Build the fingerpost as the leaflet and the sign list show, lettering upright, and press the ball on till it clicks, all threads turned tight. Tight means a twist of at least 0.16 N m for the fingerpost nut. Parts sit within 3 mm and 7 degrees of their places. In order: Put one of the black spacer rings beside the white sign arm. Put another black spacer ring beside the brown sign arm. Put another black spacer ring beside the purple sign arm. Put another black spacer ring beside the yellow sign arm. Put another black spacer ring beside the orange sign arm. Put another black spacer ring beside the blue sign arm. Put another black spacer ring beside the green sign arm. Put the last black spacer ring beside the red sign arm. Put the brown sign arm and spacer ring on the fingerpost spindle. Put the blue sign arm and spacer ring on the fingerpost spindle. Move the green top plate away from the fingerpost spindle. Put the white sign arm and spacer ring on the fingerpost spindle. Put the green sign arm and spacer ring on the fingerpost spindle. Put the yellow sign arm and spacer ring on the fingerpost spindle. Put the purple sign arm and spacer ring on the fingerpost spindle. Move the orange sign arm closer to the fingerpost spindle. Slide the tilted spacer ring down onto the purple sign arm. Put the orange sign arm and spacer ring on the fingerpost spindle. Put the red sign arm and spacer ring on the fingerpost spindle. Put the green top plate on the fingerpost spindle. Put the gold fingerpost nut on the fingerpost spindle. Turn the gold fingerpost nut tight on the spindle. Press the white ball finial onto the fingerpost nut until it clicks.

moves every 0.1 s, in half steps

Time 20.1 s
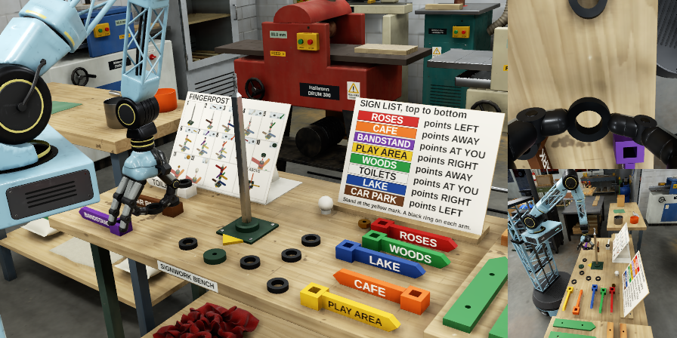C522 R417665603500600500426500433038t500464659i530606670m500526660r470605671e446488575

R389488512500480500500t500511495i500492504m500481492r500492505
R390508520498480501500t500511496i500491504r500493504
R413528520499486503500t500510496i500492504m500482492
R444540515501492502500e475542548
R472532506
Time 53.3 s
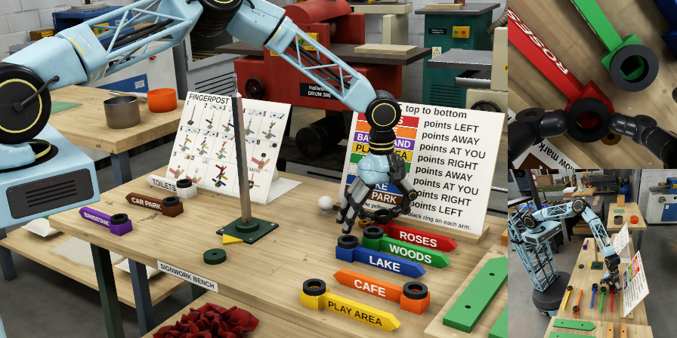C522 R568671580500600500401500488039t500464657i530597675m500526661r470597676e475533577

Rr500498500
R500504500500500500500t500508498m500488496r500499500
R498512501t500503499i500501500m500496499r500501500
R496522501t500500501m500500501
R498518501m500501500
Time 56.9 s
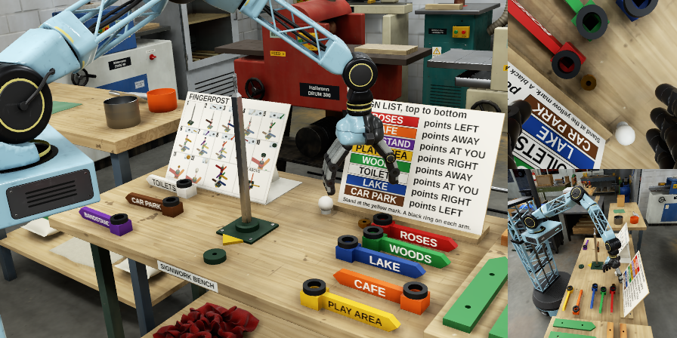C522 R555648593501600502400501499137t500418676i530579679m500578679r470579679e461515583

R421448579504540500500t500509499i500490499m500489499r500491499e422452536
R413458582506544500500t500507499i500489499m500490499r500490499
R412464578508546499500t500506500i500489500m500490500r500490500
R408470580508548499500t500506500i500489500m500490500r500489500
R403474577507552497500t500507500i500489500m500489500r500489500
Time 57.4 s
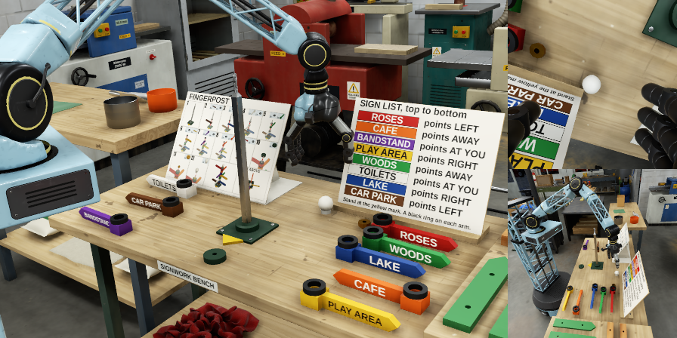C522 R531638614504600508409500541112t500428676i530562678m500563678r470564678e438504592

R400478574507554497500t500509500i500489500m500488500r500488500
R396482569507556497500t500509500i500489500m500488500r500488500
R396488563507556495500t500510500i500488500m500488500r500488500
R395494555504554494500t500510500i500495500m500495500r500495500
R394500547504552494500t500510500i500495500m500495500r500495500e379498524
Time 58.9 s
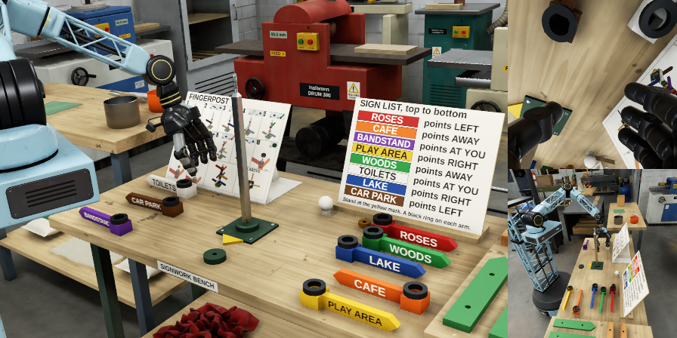C522 R446650638529595490531500595068t500453676i530545678m500545678r470545678e337524605

R390560492498544494500e408572477
R397562488498540494500
R417562489499532496500
R441558490499522498500
R470542494498512501500
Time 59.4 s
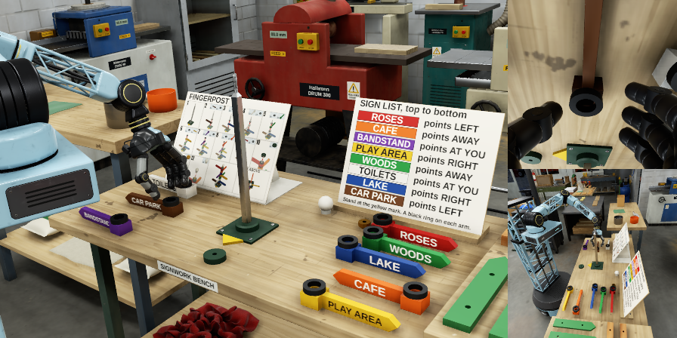C522 R424665635529594480558499582069t500453676i530545678m500545678r470545678e318542599

R489520498
R498502501501502502500
hold
Rt500501500
R501516497t500504500i500496500m500496500r500496500
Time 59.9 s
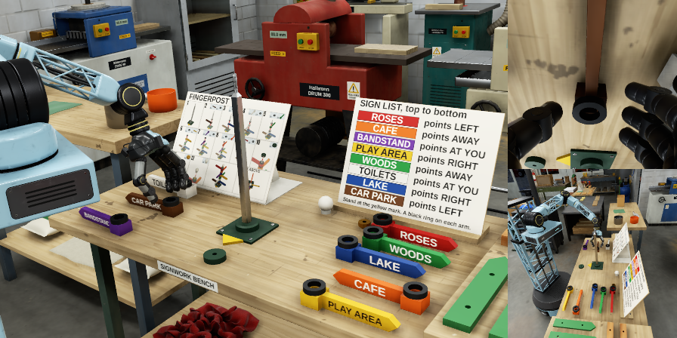C522 R423666635528594480559500581069t500453676i530545678m500545678r470545678e317544599

R503542492t500505500i500495500m500495500r500495500
R503552492500502500500t500505500m500495500r500495500
R502544495t500501500i500499500m500499500r500499500
R501524497t500507499i500497500m500497500r500497500
R501510497t500502500i500498501m500498500r500498500
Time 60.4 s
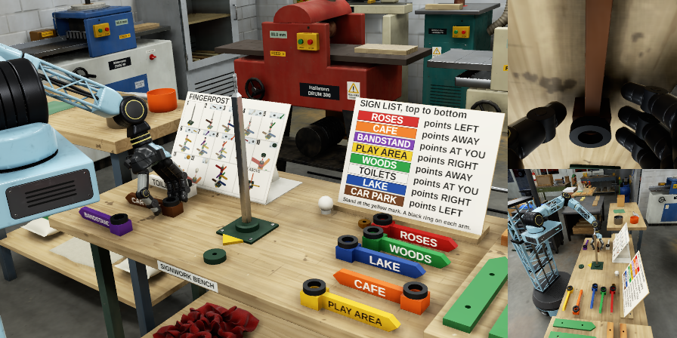C522 R424675634528594481559499580059t500459676i530540677m500540678r470540678e319549601

Rt500504500i500498501
Rt500508498i500495500m500495499r500495499
R499508496t500501500i500501501m500499500r500499500
R499506496t500502500i500497501m500497500r500497500
R499500496t500503501i500494501m500495500r500495500
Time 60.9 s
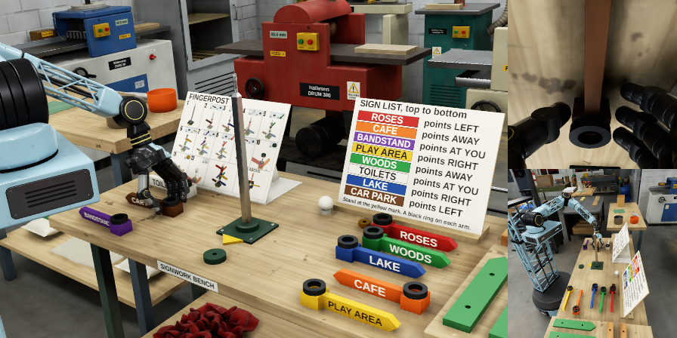C522 R424675634528594481560498580051t500463675i530540678m500537678r470537678e319549601

Rt500508501i500490501m500491500r500491500
Rt500511500i500488500m500489500r500489500
Rt500508500i500488500m500488500r500488500
Rt500498500i500488500m500501500r500501500
R501502497t500498499i500488500
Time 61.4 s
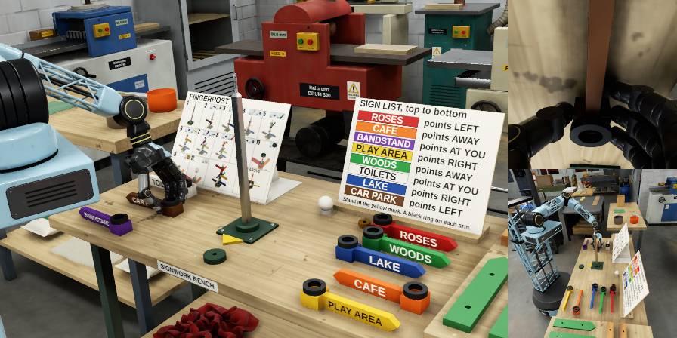C522 R424675634528594480559499580042t500466677i530526678m500531679r470531679e319549601

Rt500503499i500493500m500497499r500498499
Rt500516496i500499499m500490498r500490498
Rt500526492i500494497m500484497r500485497
Rt500532488i500489495m500481495r500482495
Rt500530488i500490496r500482495
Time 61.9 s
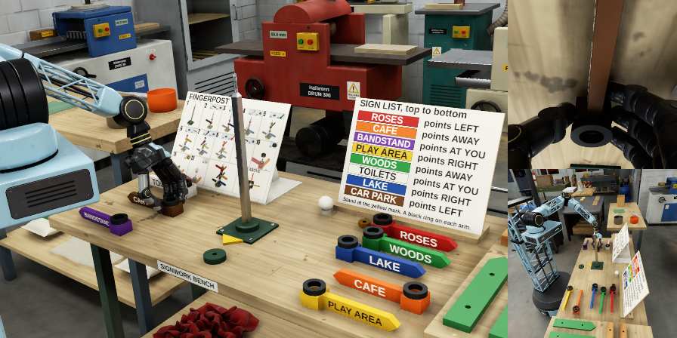C522 R424675634528594480559500580038t500470676i530519676m500531679r470530678e319549601

R503484497i500493497m500479493r500481494
R507456495m500479494
R518422491t500528489
R532396488
R547384482
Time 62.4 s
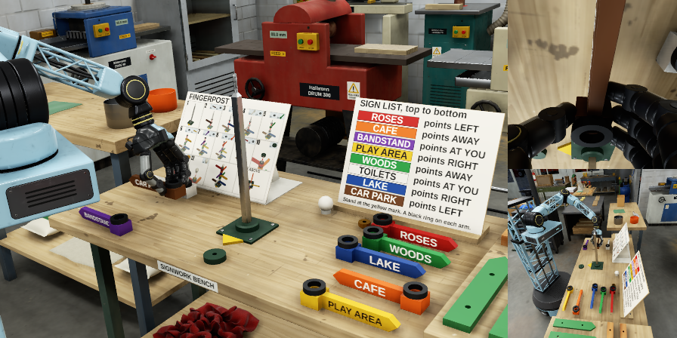C522 R429658632528594480559500581038t500470676i530519676m500531679r470530678e319540599

R556384479e524422495
R564386476
R567388479499500498500
R568388481
R565388484
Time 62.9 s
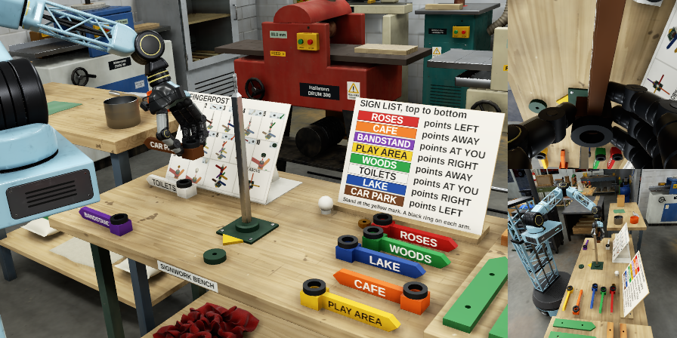C522 R446628627528594481559499581038t500470676i530519676m500531679r470530678e326521598

R566388488e540442498
R567386490e541442495
R563386491e540446493
R562386489499500498500e540452493
R562386489e540452493
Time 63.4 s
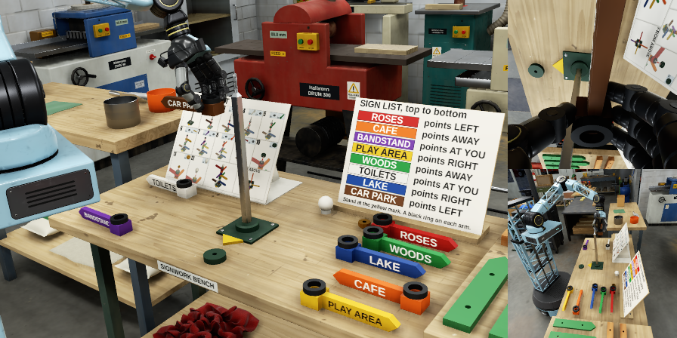C522 R462598624528594481559499581038t500470676i530519676m500531679r470530678e337506597

R563386487e544452492
R564388482500500500500
R565390473
R567404456
R567422434e545452483
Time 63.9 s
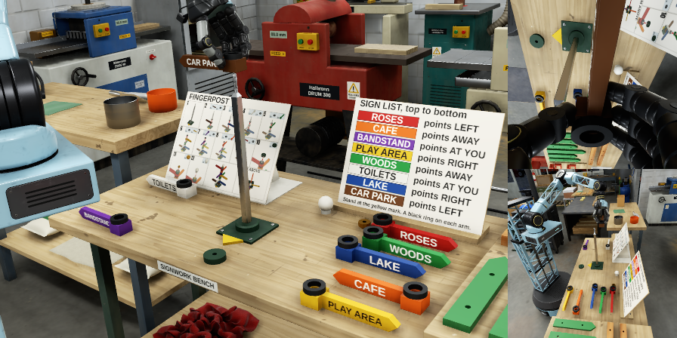C522 R480570617528594481558498581038t500470676i530519676m500531679r470530678e350494594

R556452423e535456480
R538480426e522470485
R520500450499500498500e508486493
R507502478
hold
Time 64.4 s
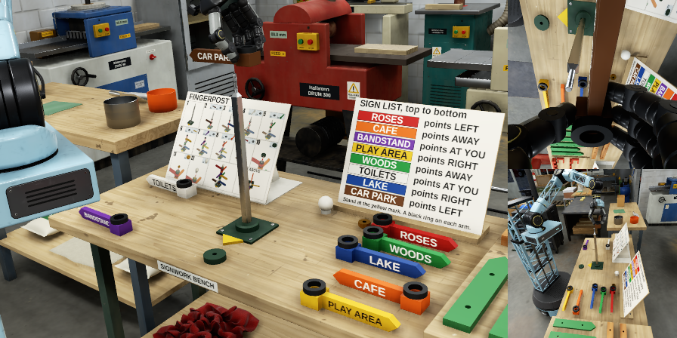C522 R487566604529594482558498581038t500470676i530519676m500531679r470530678e355486591

hold
R497500499
R483500494i500494498m500478493r500480494
R468500489
R458500486502500499500
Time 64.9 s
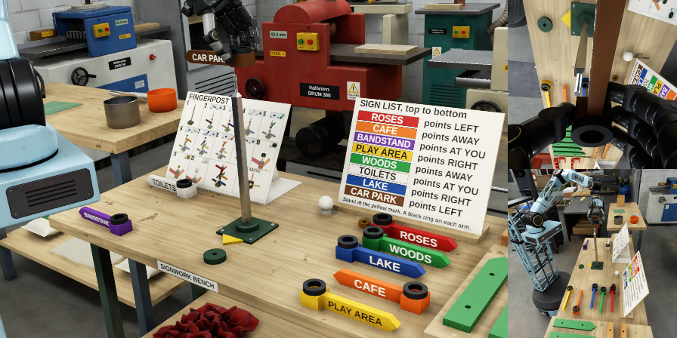C522 R483566602529594482558498581038t500470676i530519676m500531679r470530678e352487590

R462502484
R474510488
R485522493e486504497
R495540498e496510506
R497554499e501514513
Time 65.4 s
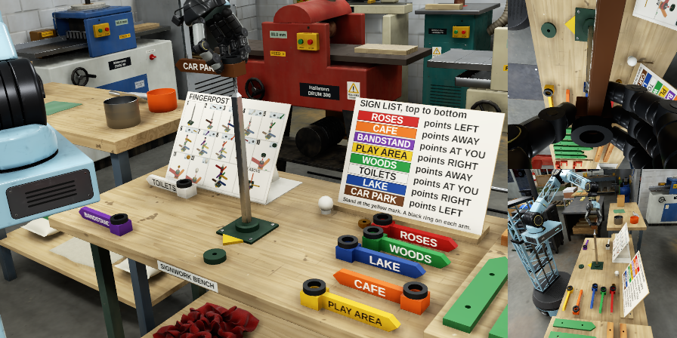C522 R478573600530594482559497581038t500470676i530519676m500531679r470530678e346487588

R500558500e503516514
R501554502e505516513
R501548497e504514511
R499542498e502510510
R500536500e502510510
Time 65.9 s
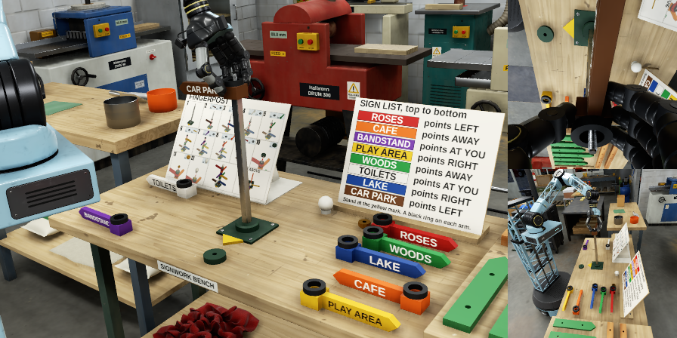C522 R478586600530594481559497581038t500470676i530519676m500531679r470530678e347492592

R499532503e503508507
R499518503e501502502
R496506501e499498498
Re499496498
hold
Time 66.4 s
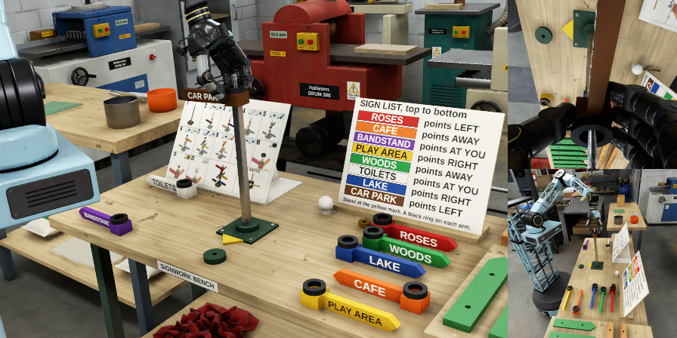C522 R478589600530594482559497581038t500470676i530519676m500531679r470530678e348493593

R497504503500500500500
R499526503
R499552503
R499582503e516522520
R499598503e519526523
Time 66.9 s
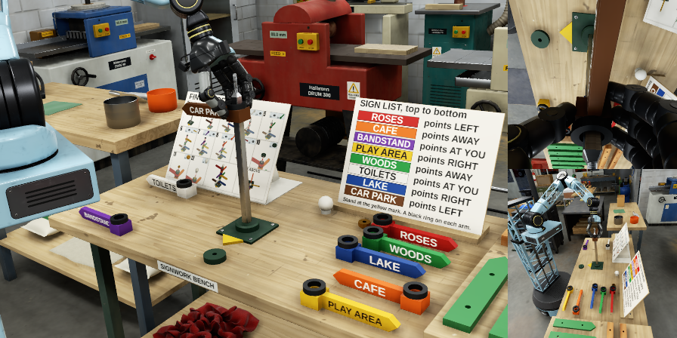C522 R478602600530594481559497581038t500470676i530519676m500531679r470530678e349497596

R499608503
R499612503
R499614503
R499614503e530542529
R499614503
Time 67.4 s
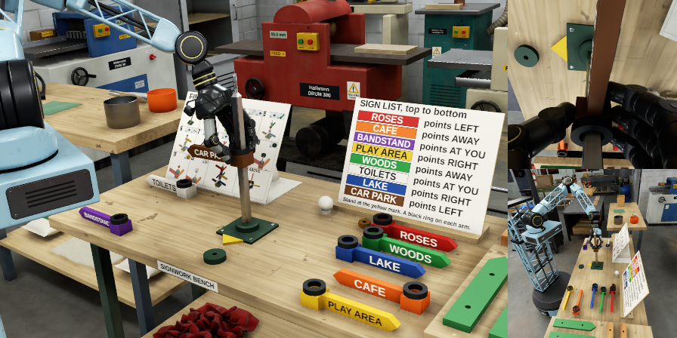C522 R478631600530593481559498581038t500470676i530519676m500531679r470530678e356510605

R499612503
R499614503
R499612503
R499602503
R499588503e537538518
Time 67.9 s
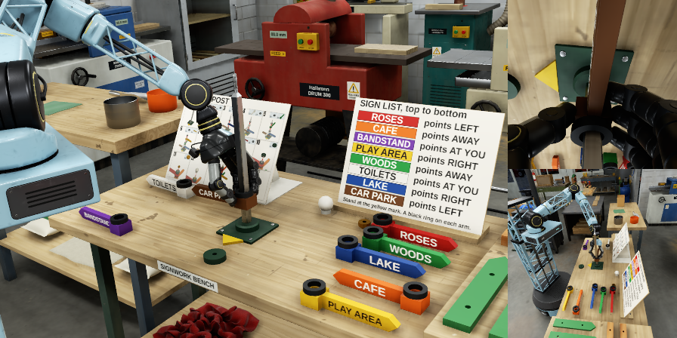C522 R478660600530593481559498581038t500470676i530519676m500531679r470530678e363526613

R499568503i500495499e528526513
R501548502e521520509
R499524503e512508504
Re504498500
hold
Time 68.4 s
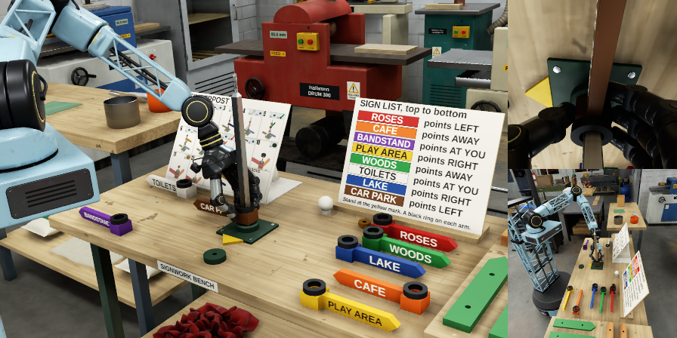C522 R478668600530593481559497581038t500470676i530519676m500531679r470530678e368530615

hold
R500500500500500500500
hold
hold
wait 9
R501498502499500498500t500522492i500496499m500482494r500484495
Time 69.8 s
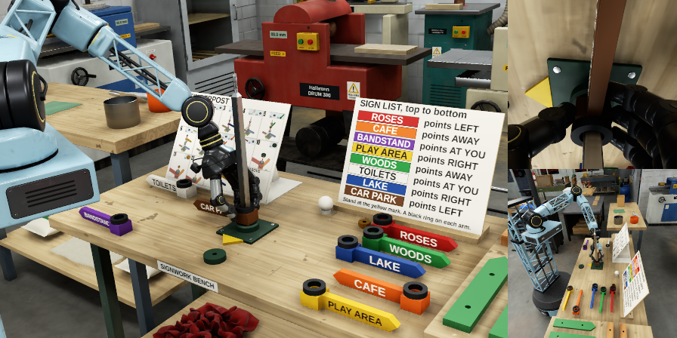C522 R478668600530593481559497581038t500470676i530519676m500531679r470530678e368531615

Rt500509498i500498500m500493499r500494499
R499500503499498498500t500499500i500501500m500501500r500501500
hold
Ri500501500m500501500r500501500
R499496503t500500499i500501500m500501500r500501500
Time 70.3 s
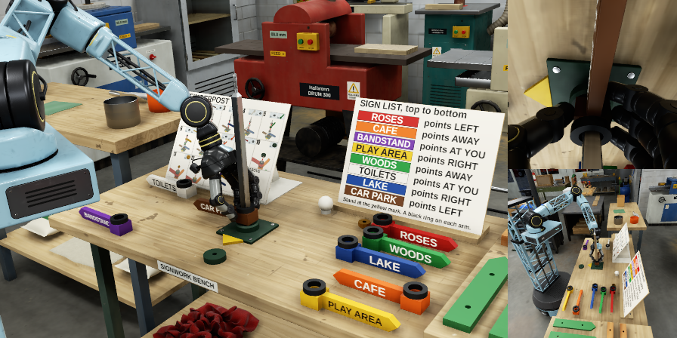C522 R478668600531593481559497581042t500468676i530520677m500533679r470531678e367531615

R490474514t500499500i500503500m500503500r500503500
R480450531t500495500i500509501m500506500r500506500
R484426553503502501500t500491499i500516501m500508499r500509499
R498414569502502506500t500491500i500516501m500506499r500507500
R529416577503502507500t500494500m500502499r500504500
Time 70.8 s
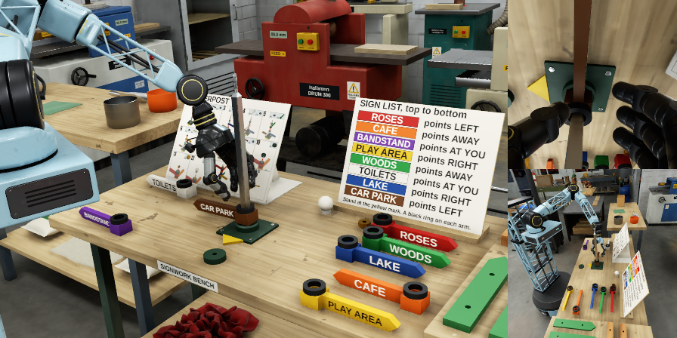C522 R475654610530594482559497581056t500460676i530533678m500540678r470539678e359526612

R556426575502500506500t500498500r500501500
R585442566505500507500e578488509
R604454548505502507500e602490510
R618470517505502509500
R618482485505502509500
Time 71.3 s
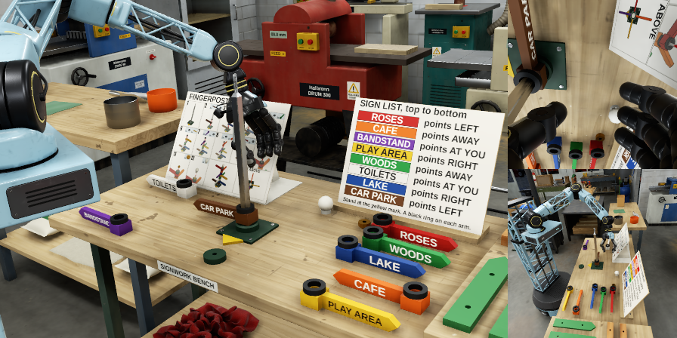C522 R497640625523596484560498580058t500458676i530539678m500540678r470540678e379524614

R609494450507502508500
R597502423507500508500
R583508402507500508500
R573514393507502508500e603472472
R565518390507502506500e601474468
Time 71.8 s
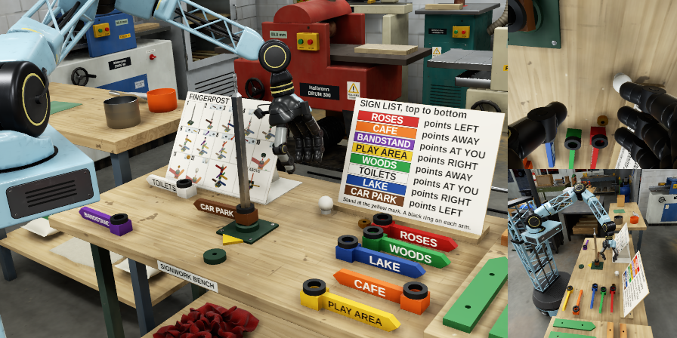C522 R521641606516598489561499579058t500458676i530539678m500540678r470540678e408519610

R561518389507502506500
R557520386505502509500
R557520386505502509500
R558522388505502509500
R559524390505502507500
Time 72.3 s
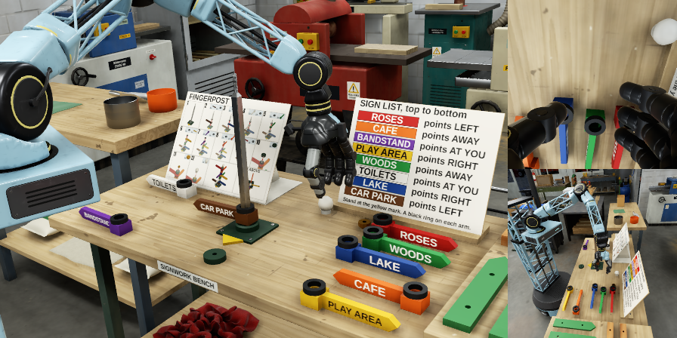C522 R537646577508600494562499578058t500458676i530539678m500540678r470540678e435517601

R561526391505502507500
R565528394505500507500
R565532396505500507500e603524438
R569534399504502505500e601532434
R571538405504502505500e594538432
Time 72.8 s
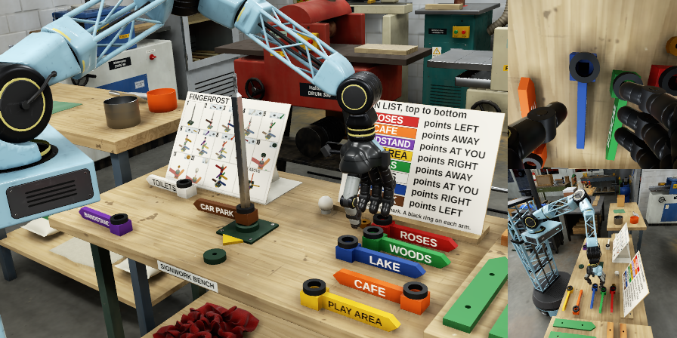C522 R555654549502600498563500578058t500458676i530539678m500540678r470540678e462523586

R567544412503502503500
R552548433503500501500
R533546458
R514528482
hold
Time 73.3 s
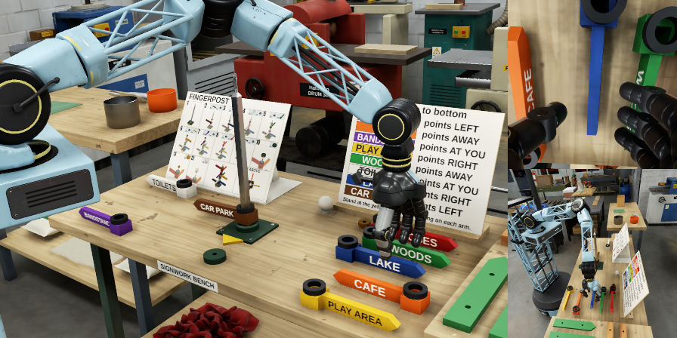C522 R567665534499600500563500577058t500458676i530539678m500540678r470540678e478534574

R500498500
hold
Rt500502500i500499500m500498500r500498500
R501502502t500505500i500495500m500495500r500495500
R501506502t500508500i500492500m500492500r500491500
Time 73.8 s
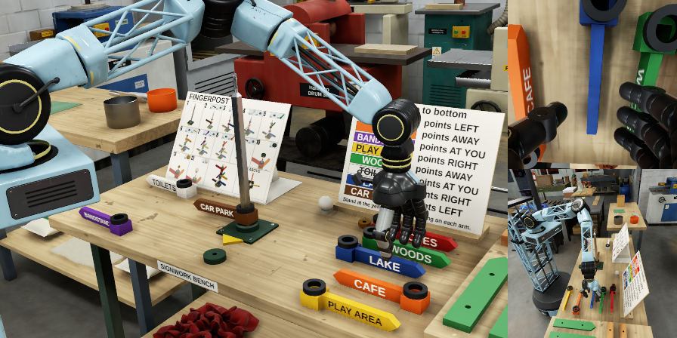C522 R567665534500600500563500577056t500459676i530538678m500538678r470538678e478534574

R501512502t500511500i500489500m500489500r500489500
R500518500t500501500i500500501m500499500r500499500
R500528500t500508498i500497499m500496499r500496499
R500536500t500501500i500499500m500499500r500498500
R500534500t500504500i500495500m500495500r500495500
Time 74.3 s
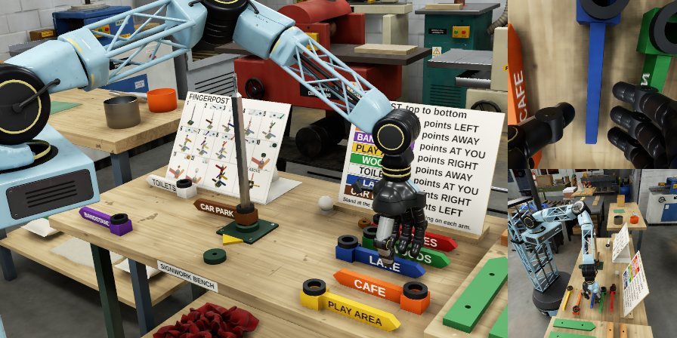C522 R567671535500600500563500577039t500468675i530530678m500531678r470530678e479538574

R500524500t500503501r500496501
R498512501t500501500i500499500m500499500r500499500
Rt500512497i500494499m500494499r500494499
R500500500t500501500i500499500m500499500r500499500
Rt500503500i500498500m500498500r500497500
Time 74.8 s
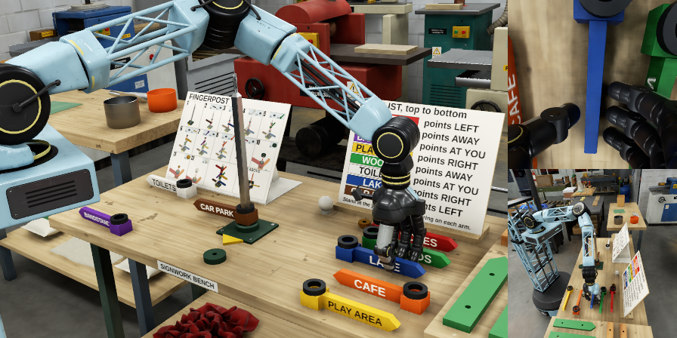C522 R567675535500600500563500577027t500475674i530525678m500525677r470524678e480540574

Rt500498501
Rt500502501i500496500m500496500r500496500
Rt500506501i500493500m500493500r500493500
Rt500510500i500490500m500490500r500490500
Rt500510500i500494500m500490500r500495500
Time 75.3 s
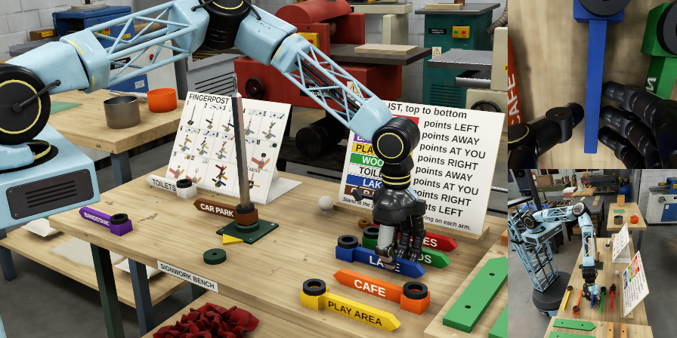C522 R567675535500600500563500577016t500480676i530518678m500518678r470517678e480540574

Rt500505500i500495500m500496500r500495500
Rt500501500i500499500m500501500r500499500
Rt500509496i500495498m500496498r500494498
Rt500518492i500491496m500491496r500490496
Rt500521490i500489496m500489496r500488495
R498494501t500519491i500490496
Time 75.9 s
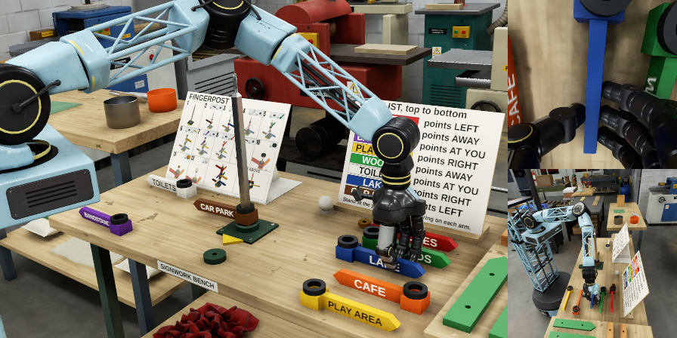C522 R567675535500600500563500577011t500482675i530516678m500516677r470516678e480540574

R496464501t500519491i500489496
R492440507t500519491m500489496r500488495
R471462524t500520491
R451506535
R462538529
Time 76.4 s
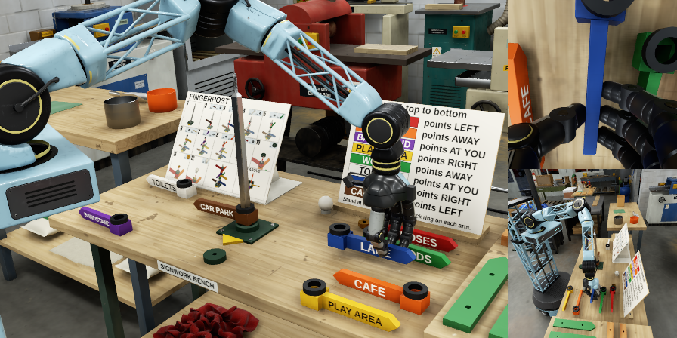C522 R561668539500600500563500577010t500483675i530516678m500516677r470515678e474534578

R483544513
R496534501
hold
hold
hold
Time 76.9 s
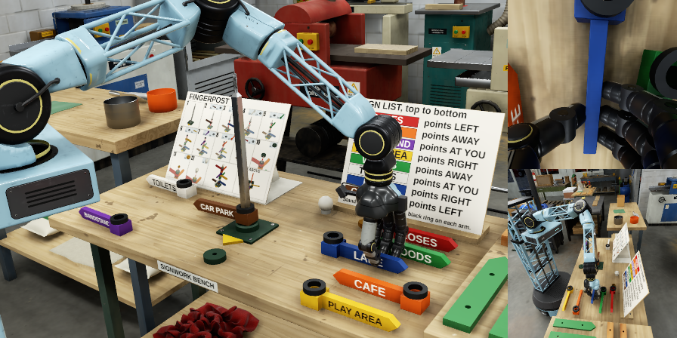C522 R559675541500600500563500577010t500482675i530516678m500516677r470516678e474537580

R500500500499500498500t500515493i500491497m500492497r500491497
R500498500497500497500t500505498i500497499m500497499r500497499
Rt500499500i500501500m500501500r500501500
hold
Ri500501500m500501500r500501500
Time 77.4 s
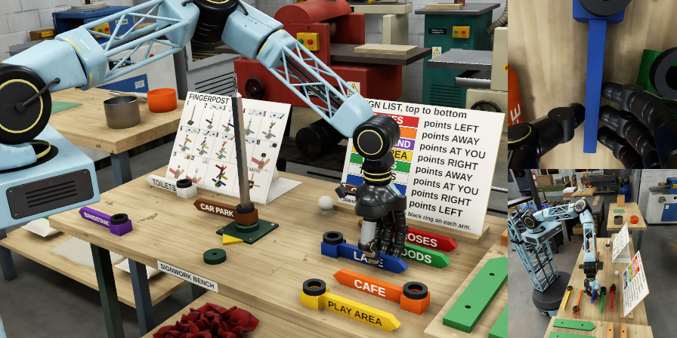C522 R559675541501600499563500577014t500480676i530517678m500517678r470517678e473537580

R499496498t500500499i500501500m500501500
R500478500500492500500t500498500i500503500m500503500r500503500
R498456501499480498500t500493500i500508500m500507500r500508500
R496446501499460496500t500488500i500511500m500510500r500511500
R494450502497444497500t500487500i500512500m500512500r500512500e486442492
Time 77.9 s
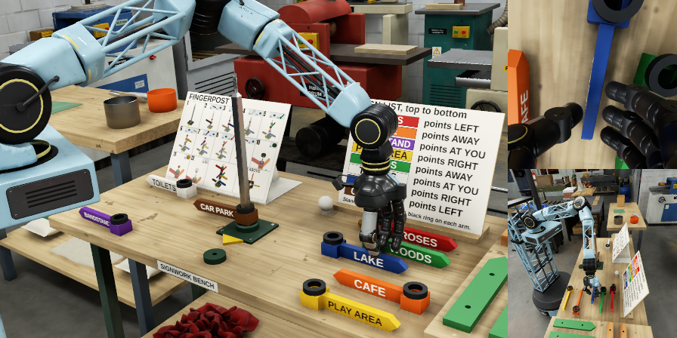C522 R558667541503600499551500586025t500475676i530524678m500523678r470524678e471531581

R497456503496436495500t500487500i500512500m500512500r500512500
R497460503498434494500t500488500i500511500m500512500r500512500
R491464504498434494500t500488500i500511500m500512500r500512500
R491464504498434494500t500488500i500511500m500512500r500511500
R489466506500434494500r500508500
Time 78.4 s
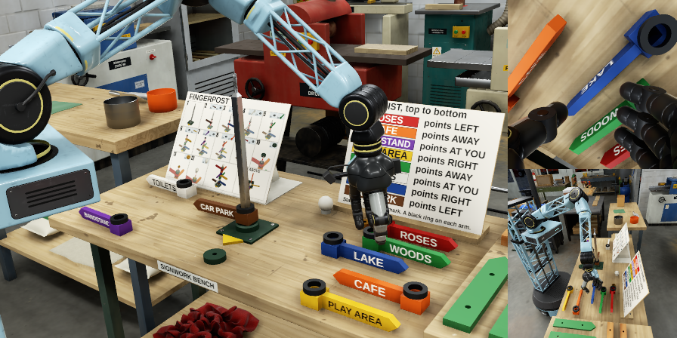C522 R557657542509600500493500600060t500458676i530541678m500541678r470541678e468515576

R488470507502434495500
R485474510502434495500
R483478511502434495500
R478484515504432494500
R477490517505432496500
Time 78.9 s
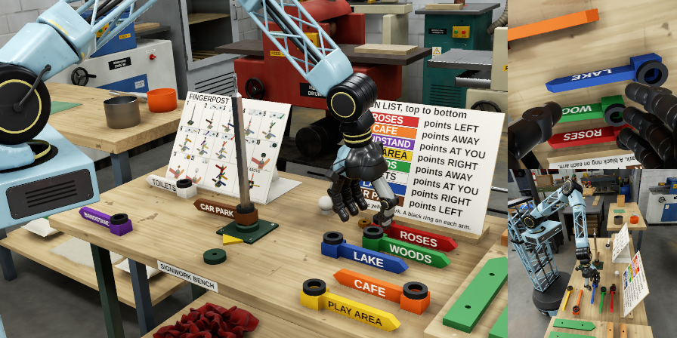C522 R552650545512599510436500577070t500453676i530545678m500545678r470545678e468500566

R479494517505434496500e514462448
R477498519506434498500
R477502519507434497500
R479508519508434499500
R481512518508434499500
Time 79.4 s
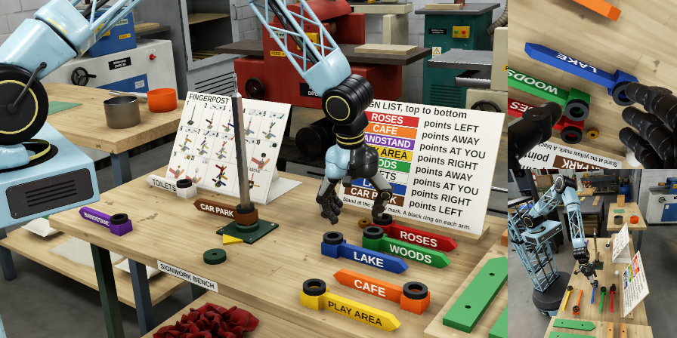C522 R546650550506598521404500526070t500453676i530545678m500546678r470545678e472493554

R483518517509434501500
R483522517507434502500
R485526516507434502500
R487530516508434503500
R490532512508434503500
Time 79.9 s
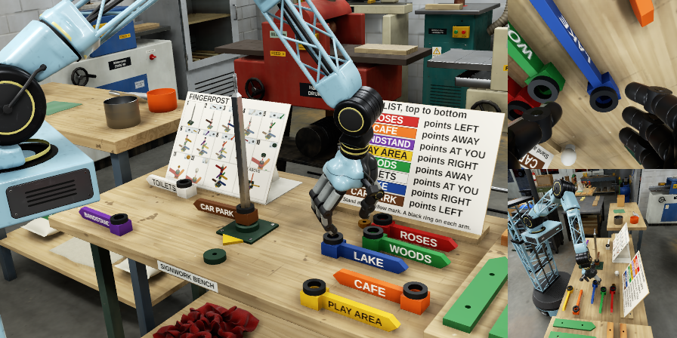C522 R542656555490596527406500466070t500453676i530545678m500546678r470545678e479498548

R489538511506434504500
R491540510506438504500
R494542507506450504500
R499536503503464503500
R499522503501480502500
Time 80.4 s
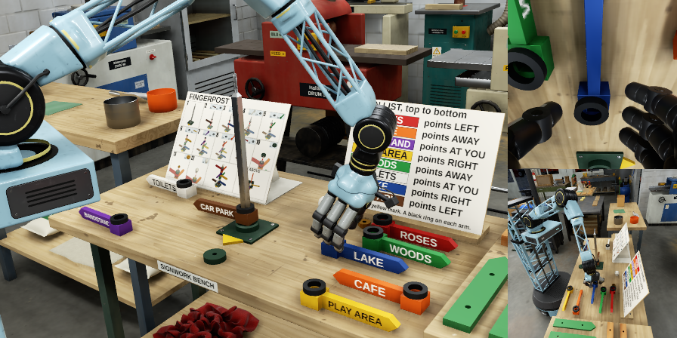C522 R540666557474594522434500425070t500453676i530545678m500546678r470545678e487510547

hold
hold
hold
R499520498t500502500i500498500m500498500r500498500e509510490
R497540499t500505500i500495500m500495500r500495500e515524490
